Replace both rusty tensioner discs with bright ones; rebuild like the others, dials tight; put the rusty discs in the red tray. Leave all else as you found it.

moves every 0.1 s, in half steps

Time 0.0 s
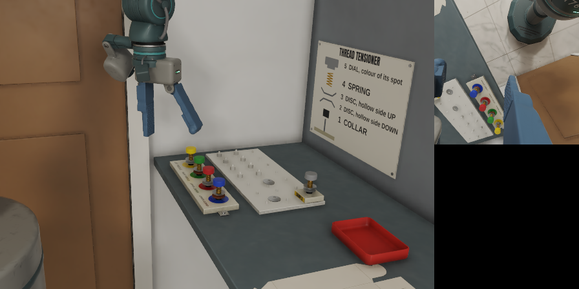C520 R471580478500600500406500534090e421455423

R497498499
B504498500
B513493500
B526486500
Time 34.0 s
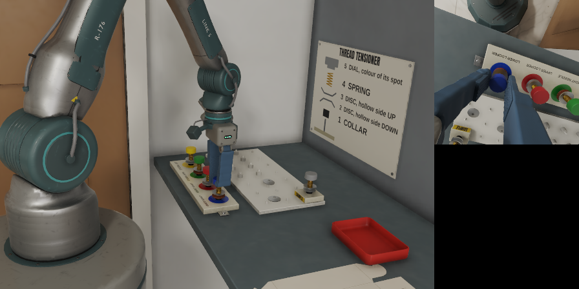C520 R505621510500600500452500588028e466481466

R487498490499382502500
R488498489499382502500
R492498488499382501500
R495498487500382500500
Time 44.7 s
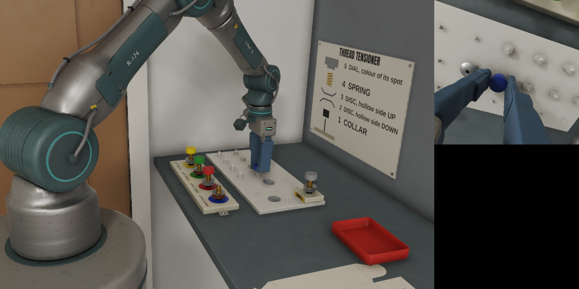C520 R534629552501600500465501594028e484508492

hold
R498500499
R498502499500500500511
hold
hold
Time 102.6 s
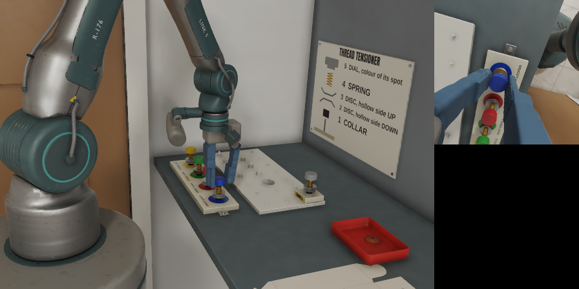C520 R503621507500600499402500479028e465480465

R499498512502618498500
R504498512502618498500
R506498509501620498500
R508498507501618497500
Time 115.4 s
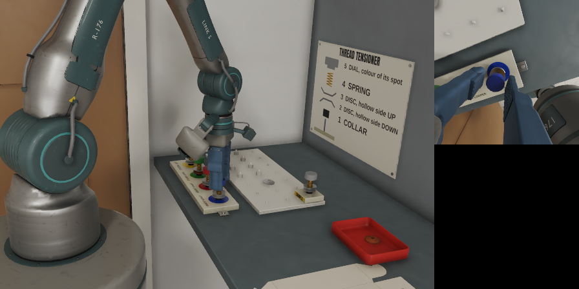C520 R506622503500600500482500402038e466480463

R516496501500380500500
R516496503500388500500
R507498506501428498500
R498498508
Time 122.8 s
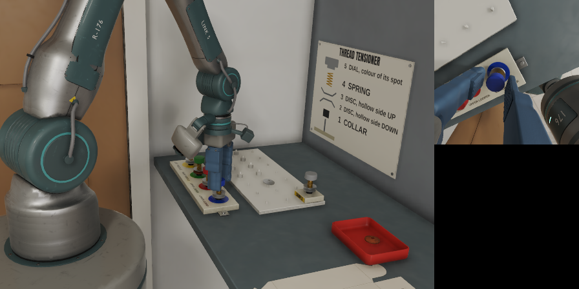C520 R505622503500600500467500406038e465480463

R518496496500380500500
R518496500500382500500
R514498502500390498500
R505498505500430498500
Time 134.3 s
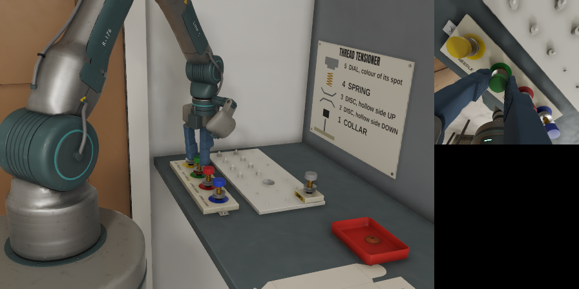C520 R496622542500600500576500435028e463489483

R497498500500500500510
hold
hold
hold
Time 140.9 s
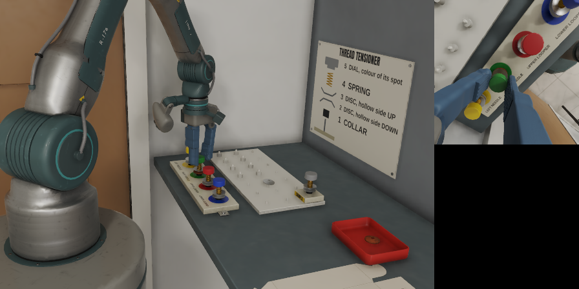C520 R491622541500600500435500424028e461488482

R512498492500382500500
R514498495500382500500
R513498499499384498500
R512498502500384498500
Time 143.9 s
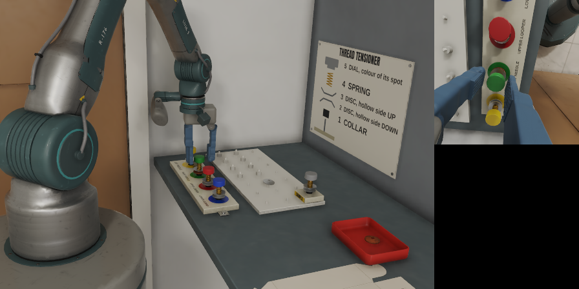C520 R489622544500600500400500494038e460488484

R501498516500620500500
R505498517502620500500
R510498513502620499500
R514498510502620499500
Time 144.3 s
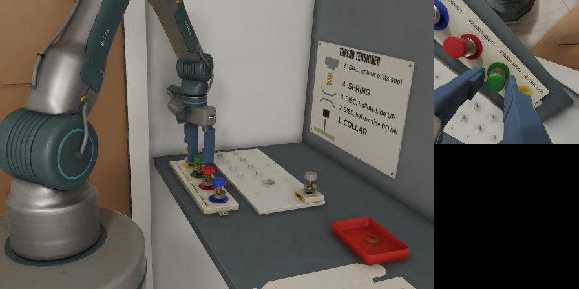C520 R490622547500600500433500575038e460490486

R516496506501620499500
R517496503501620498500
R519498499501620498500
R518498495500620500500
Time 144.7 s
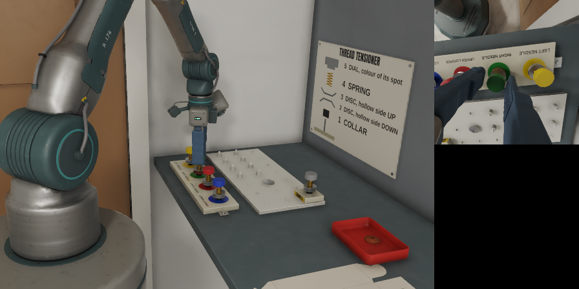C520 R494622548500600500517500599038e462491486

R515498491500620500500
R512496487502620499500
R510498483500620497500
R509496481499620499500
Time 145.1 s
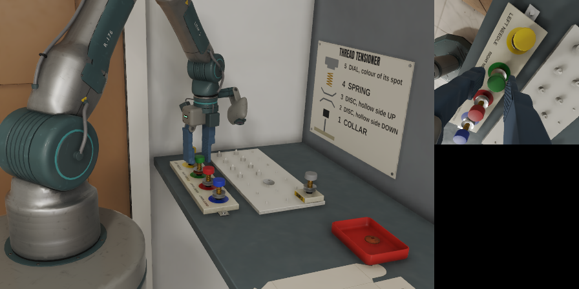C520 R497622546500600501588499548038e464491485

R503498481500620500500
R499498481500612500500
R493498488500570500500
R490498497
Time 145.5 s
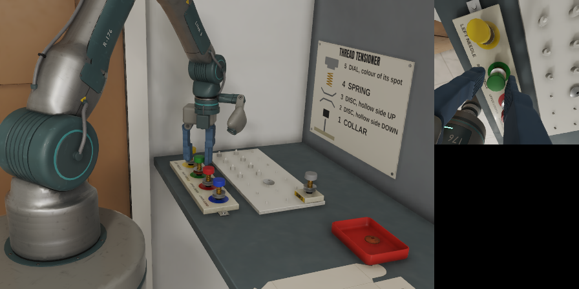C520 R498622543500600501597500476038e464489483

hold
R496498499500500500500
hold
hold
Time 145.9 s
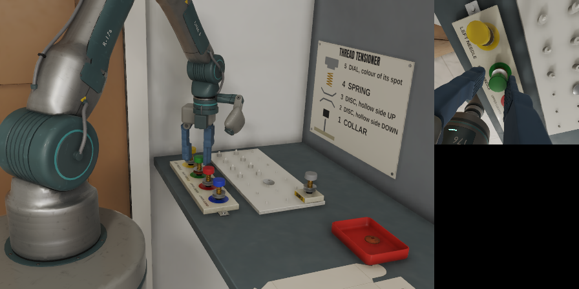C520 R497622543500600501597500474038e463489483

R496498499500498500462
hold
hold
R496498499500500500500
hold
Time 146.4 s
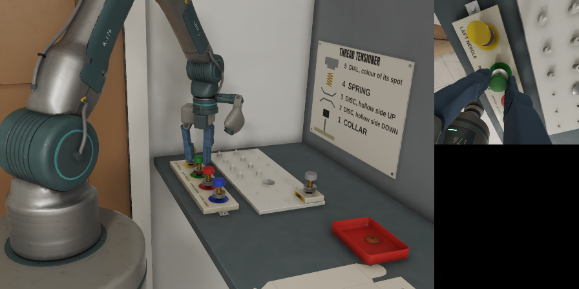C520 R497622543501600500597499474028e463489483

hold
R496498501500482500500
R497498505500454500500
R498498509500424500500
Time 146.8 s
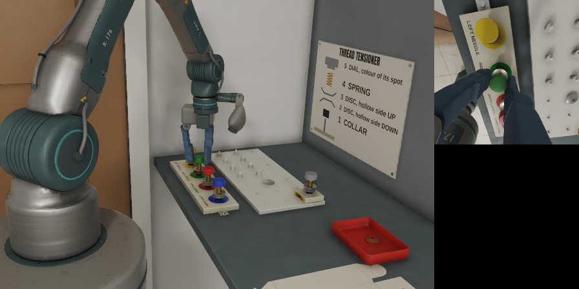C520 R497622544501600500600499496028e463489484

R495498511500398500500
R491498512500384500500
R489498512500382500500
R487498509499382502500
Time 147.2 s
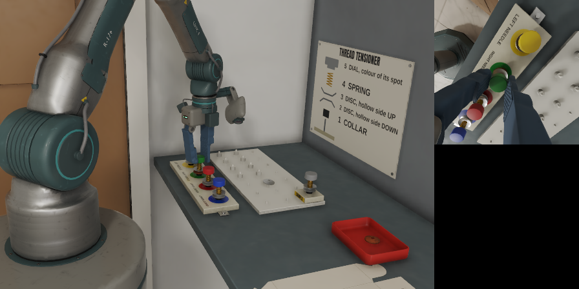C520 R496622546501600500570499572028e463490485

R485498506499380502500
R484498502498380501500
R482498500498380501500
R483498496498380500500
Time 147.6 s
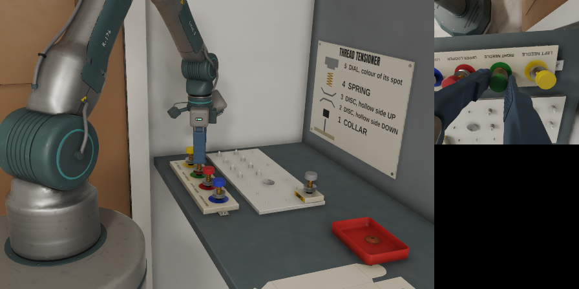C520 R493622548501600501489499599028e462490486

R484498494498380502500
R486498491498380502500
R488498488497382501500
R491498485497382500500
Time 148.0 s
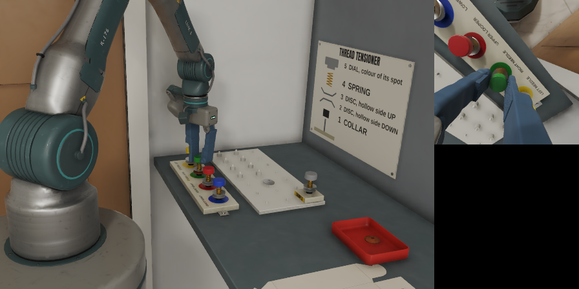C520 R490622546501600501416500554028e460489485

R493498485498382501500
R496498484498382501500
R500498484498382500500
R504498484498382500500
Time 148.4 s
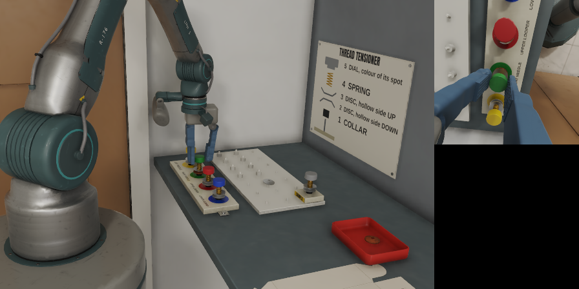C520 R490621543500600501405500469028e460488483

R505498485498382500500
R508498488498382499500
R510498490498382499500
R512498492499382498500
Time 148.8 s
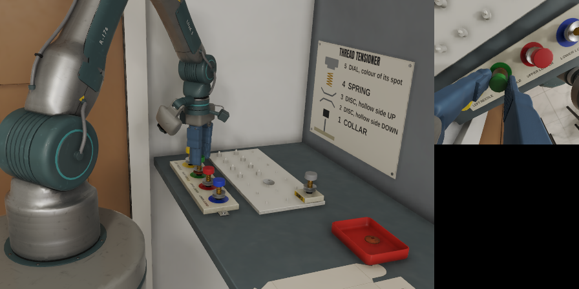C520 R492621541500600501463501407028e461488482

R513498495499382498500
R512498499499382498500
R512498503500384498500
R511498504500392500500
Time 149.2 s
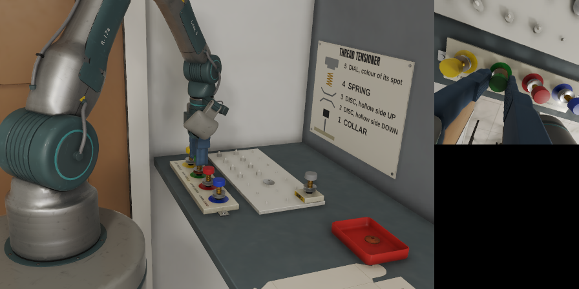C520 R495621541500600500547500412028e462488482

R509498506500410500500
R504498505499438497500
R500498503500472497500
hold
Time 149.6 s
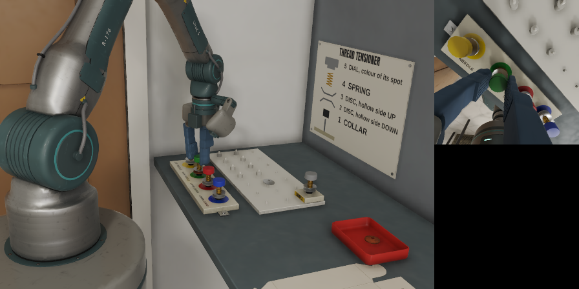C520 R496621542500600500576500435028e463489483

hold
R497498500500500500510
hold
R497498500
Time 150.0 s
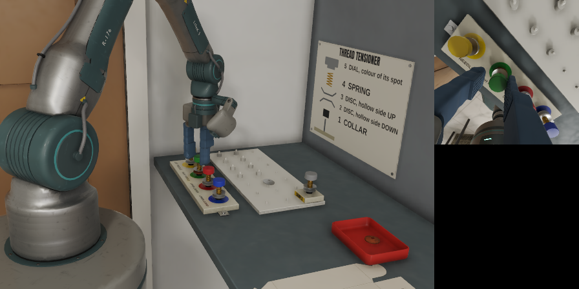C520 R496621542500600500576500435038e463489483

hold
R497498500
R500498497
R502498493502510499500
R497498490502552499500
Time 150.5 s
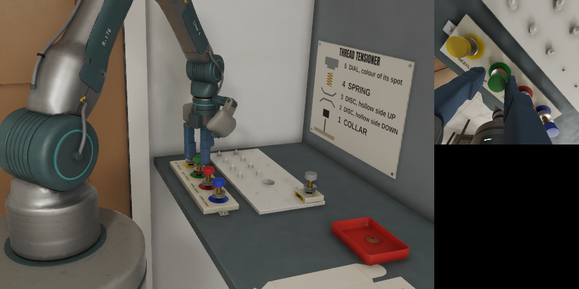C520 R496622541500600500575500433038e463489482

R488496489500596500500
R482498490500616500500
R481498494500620500500
R480498498500620500500
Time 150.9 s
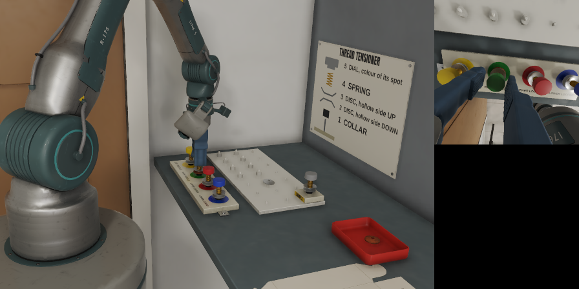C520 R494621540500600501505501400038e462487481

R480498501500620500500
R483498505500620500500
R484496509500620500500
R488498514500620500500
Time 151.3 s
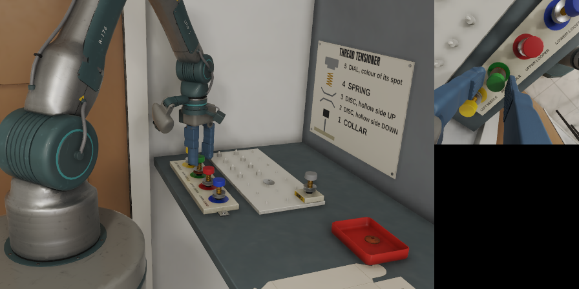C520 R490621541501600500425500433038e460487482

R491498516500620500500
R495498518502620501500
R497498518502620499500
R501498516502620498500
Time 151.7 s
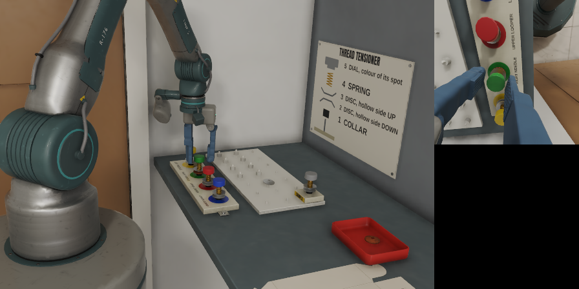C520 R489622545500600500401500517038e459489484

R507496515502620500500
R512496513500620500500
R514498510500620500500
R515498508501620499500
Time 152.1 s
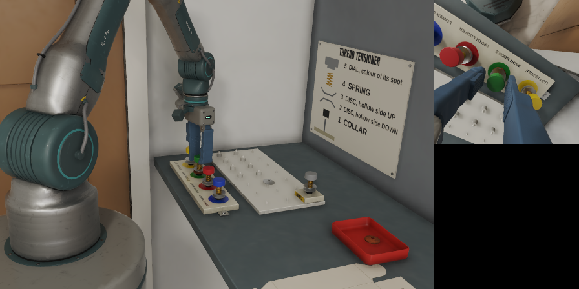C520 R491621548500600500452500588038e461490486

R517498503501620498500
R519496499501620498500
R518498495502620500500
R514498489502620500500
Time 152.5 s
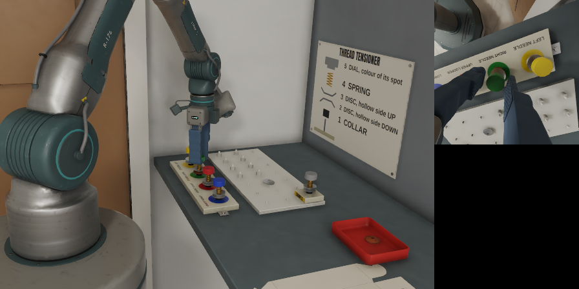C520 R495621548500600500538500592038e463491486

R514498486499620498500
R511496485499620498500
R508496483500620500500
R502498480501620498500
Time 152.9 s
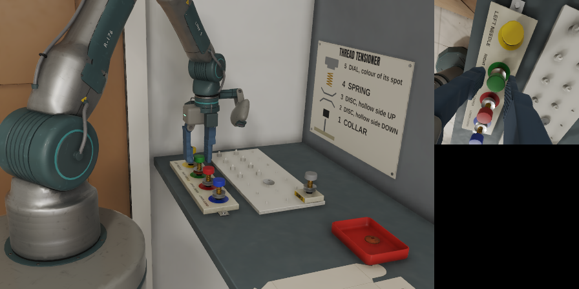C520 R498621545500600500596500528038e464490484

R499498481501612498500
R493498490500570500500
R491498497
R492498500
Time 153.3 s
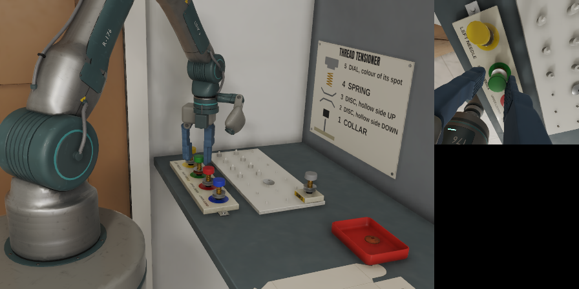C520 R497621543500600501597500474038e463489483

R496498499500500500500
hold
hold
R496498499500498500462
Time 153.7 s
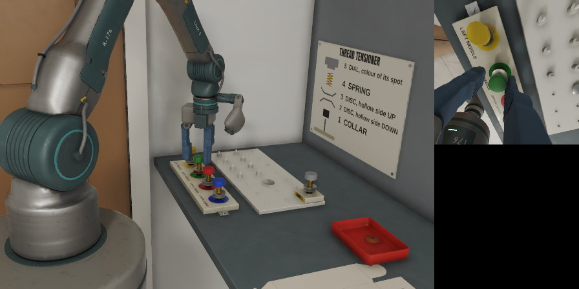C520 R497621543500600501597500474038e463489483

hold
hold
hold
R496498501500484500500
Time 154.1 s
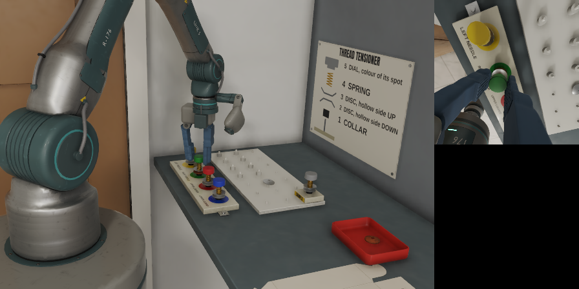C520 R497621543501600501597499474028e463489483

R497498503498454501500
R495498507498422500500
R495498511500398502500
R492498510500384502500
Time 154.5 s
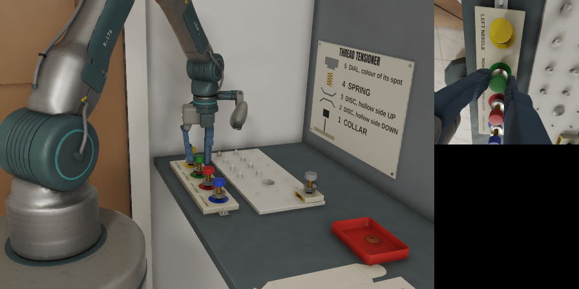C520 R497621545501600500597499525028e463490484

R489498510500380502500
R487498507499382502500
R485498506499382502500
R484498502498380501500
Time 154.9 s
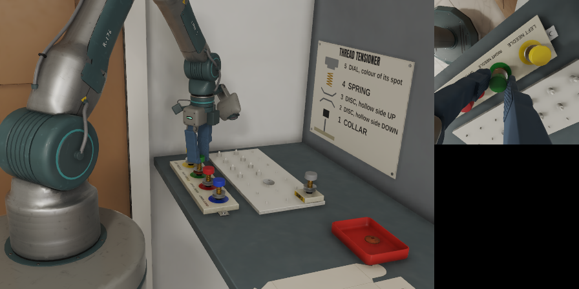C520 R495621547501600500543499590028e462490485

R484498499499380503500
R485498495498382502500
R484498492498382502500
R486498491498382502500
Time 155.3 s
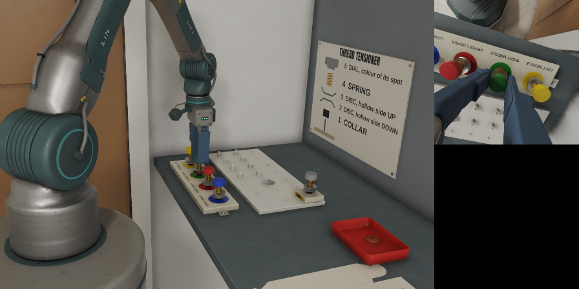C520 R492621547501600501457499590028e461490485

R488498488497382501500
R491498485497382500500
R495498484497382500500
R496498484497382499500
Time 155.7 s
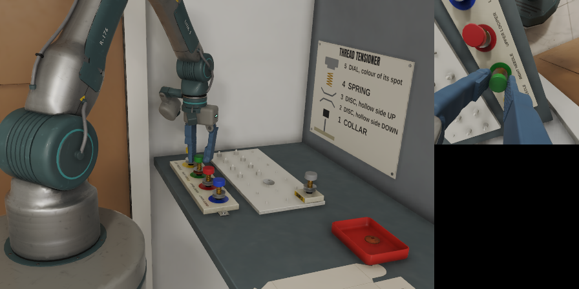C520 R490621545500600501403500524028e460488484

R500498484498382499500
R504498486498382498500
R507498487498382498500
R509498489498382499500
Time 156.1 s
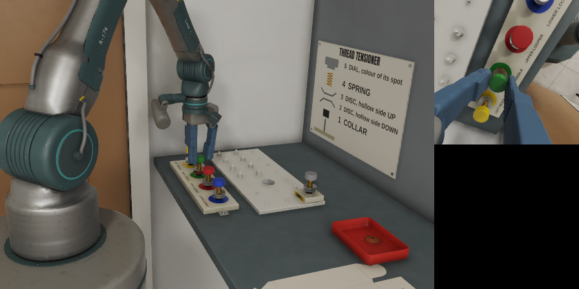C520 R491621542500600501420500440028e460488482

R512498491498382499500
R512498495500382497500
R512498498499382498500
R513498501500382500500
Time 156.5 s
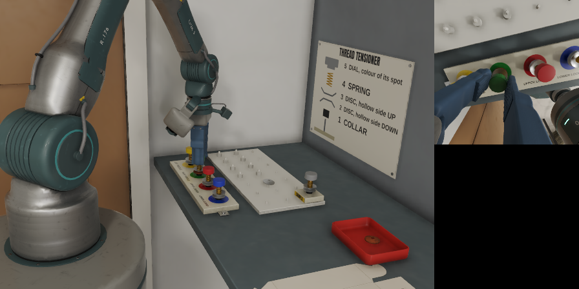C520 R493621540500600500495500400028e462488482

R512498503500382500500
R509498506500392498500
R507498505501410498500
R502498504501440498500
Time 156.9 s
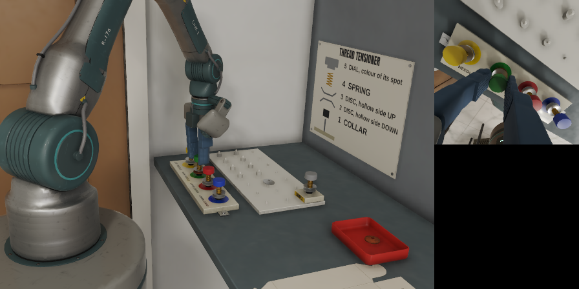C520 R496621541500600500567500426028e463489482

R499498501501472499500
hold
hold
R497498500500500500510
hold
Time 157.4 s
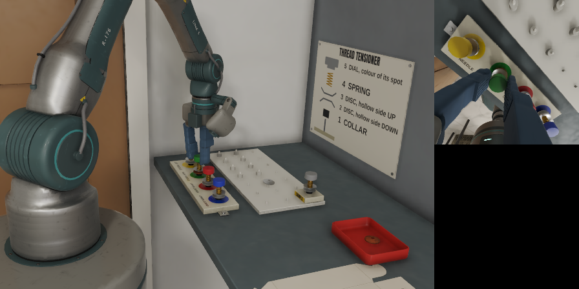C520 R496621542500600500576500435028e463489483

hold
hold
hold
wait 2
R499498496
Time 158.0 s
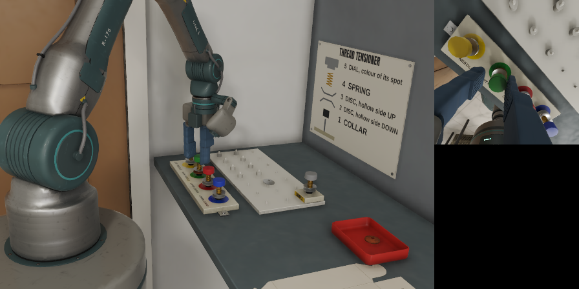C520 R496621542500600500576500435038e463489482

R502498493500510500500
R497498490500552500500
R488498489501596499500
R482498490501616498500
